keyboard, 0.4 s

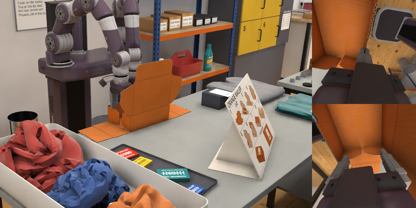R -137 641 1681, 1 100 -1, 70 -1 -72, 94. L -88 659 1841, 1 100 -1, -68 1 73, 3. Base. Camera 731, 1 34 94, 100 -3 0

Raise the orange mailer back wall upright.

R> a2 f1 w3 L> x3
